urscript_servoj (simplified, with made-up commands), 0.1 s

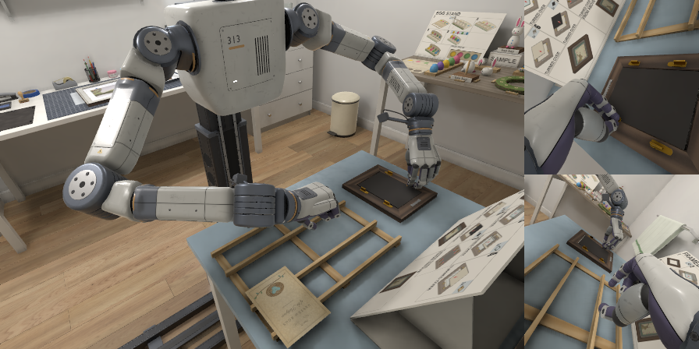R joints 38 44 -50 100 105 -57 -60, 476 -81 109, 1 39 -92, 3 92 39, 18, tips 15 23 124, 15 70 125, 7 43 74, -10 40 66, -21 39 60. L joints 25 66 -47 106 72 -42 -14, 482 290 28, 0 0 -100, -73 68 0, 0, tips 12 -42 123, 18 -51 125, 3 -56 125, -13 -49 121, -28 -50 109. Torso joints 726. Base. Camera 813 -448 571, -69 45 -57, 59 80 -7
right: servoj([0.6633, 0.7754, -0.8682, 1.7526, 1.8276, -0.9874, -1.0501])
right: rq_move(206)
right: set_thumb([0.015, 0.023, 0.124])
right: set_index([0.015, 0.070, 0.125])
right: set_middle([0.007, 0.043, 0.074])
right: set_ring([-0.010, 0.040, 0.066])
right: set_little([-0.021, 0.039, 0.060])
left: servoj([0.4415, 1.1585, -0.8257, 1.8562, 1.2582, -0.7278, -0.2416])
left: rq_move(255)
left: set_thumb([0.012, -0.042, 0.123])
left: set_index([0.018, -0.051, 0.125])
left: set_middle([0.003, -0.056, 0.125])
left: set_ring([-0.013, -0.049, 0.121])
left: set_little([-0.028, -0.050, 0.109])
set_torso([0.726])
set_base([0.000, 0.000, 0.0000])

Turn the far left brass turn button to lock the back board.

right: servoj([0.6645, 0.7749, -0.8686, 1.7525, 1.8266, -0.9877, -1.0490])
right: set_middle([0.007, 0.043, 0.075])
left: servoj([0.2303, 1.0607, -0.6038, 1.9712, 0.7606, -0.8749, 0.3852])
left: rq_move(253)
left: set_thumb([0.022, -0.067, 0.111])
left: set_index([0.019, -0.037, 0.119])
left: set_middle([0.004, -0.046, 0.120])
set_base([0.000, 0.000, 0.0002])
